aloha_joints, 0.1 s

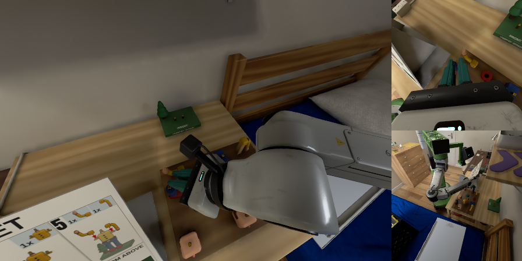R joints 37 81 -92 134 -106 50 11, 585 294 135, 2 71 -70, 100 -3 0, 12. Torso joints 340. Base. Head 20 53. Camera 512 220 453, 57 21 -80, 34 -94 0
[0.640, 1.409, -1.611, 2.332, -1.854, 0.869, 0.190, 0.13, 0.340, 0.000, 0.000, 0.000, 0.346, 0.922]

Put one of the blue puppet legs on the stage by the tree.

[0.659, 1.401, -1.648, 2.330, -1.796, 0.830, 0.067, 0.47, 0.340, 0.000, 0.000, 0.000, 0.344, 0.921]
